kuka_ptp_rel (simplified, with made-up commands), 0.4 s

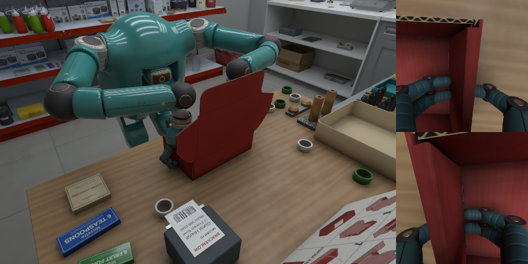R joints 102 55 -70 102 82 -96 -22, 512 -149 802, 2 -14 -99, -2 99 -14, 5, tips 0 -13 127, 12 10 128, -12 10 128. L joints 103 51 -67 101 86 -92 -16, 504 87 819, 1 0 -100, -2 100 0, 22, tips 0 17 127, 12 -23 129, -12 -23 130. Torso joints 367. Base. Camera 1023 -424 1335, -67 47 -58, 58 82 -2

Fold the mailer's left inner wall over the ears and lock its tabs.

R: PTP_REL {A1 -0.04, A2 0.06, A3 0.01, A4 0.02, A5 0.00, A6 0.04, A7 -0.05}
R: GRIP(0.0)
L: PTP_REL {A1 0.42, A2 -1.03, A3 -0.05, A4 -0.50, A5 -0.02, A6 -0.26, A7 0.57}
L: GRIP(5.9)
L: SET_thumb({thumb_x 0.0, thumb_y -4.6, thumb_z -1.3})
L: SET_index({index_x 0.0, index_y 3.3, index_z -1.1})
L: SET_middle({middle_x 0.0, middle_y 3.6, middle_z -0.9})
